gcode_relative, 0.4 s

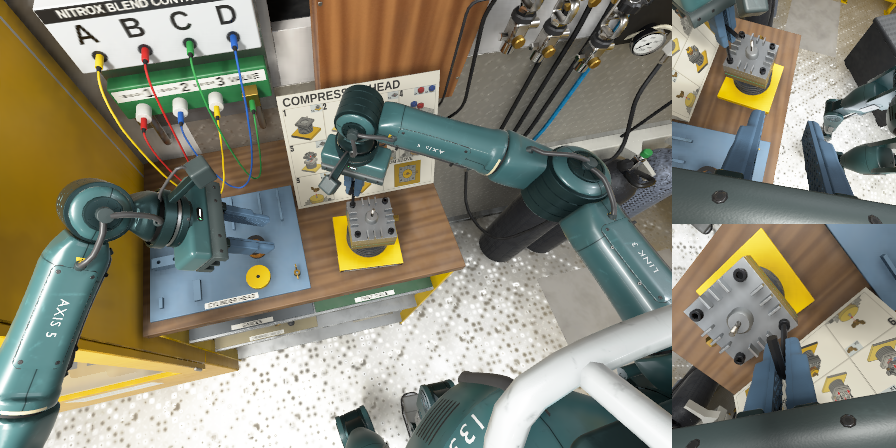R 526 43 207, 1 -1 -100, 54 84 -1, 5. L 419 220 328, -1 -71 -71, -100 2 -1, 34. Base. Camera 190 168 807, 41 -11 -91, -26 -97 0

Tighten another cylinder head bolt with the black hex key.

T1 G91 G1 X-0.4 Y-1.9 Z-0.4 A0.1 B-0.2 C46.5 S0.0
